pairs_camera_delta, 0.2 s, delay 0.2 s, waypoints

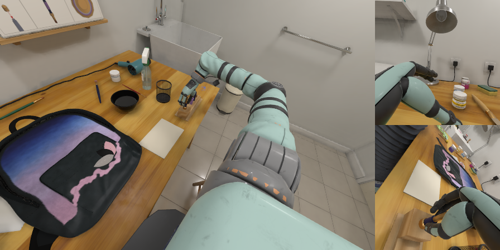R -8 -106 667, -18 63 76, -73 43 -53, 18, tips 12 24 104, 20 55 105, 5 55 105. L -523 445 51, -37 -42 83, 82 28 50, 81, tips 13 10 103, 18 -89 104, 3 -89 105. Base. Head -55 43. Camera 532, 18 -63 -76

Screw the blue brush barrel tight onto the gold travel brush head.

R: position x=+0 y=-1 z=+0 rotation rx=+2.0 ry=-7.3 rz=-8.9 grip=-1 thumb thumb_x=-1 thumb_y=+1 thumb_z=+0 index index_x=+0 index_y=+0 index_z=+0 middle middle_x=+0 middle_y=+1 middle_z=+0 | L: position x=+1 y=+0 z=+0 rotation rx=+0.2 ry=+0.0 rz=+0.1 | base forward=+1 left=+0 turn_left=+0.0 | head pan=+0.9 tilt=-0.2
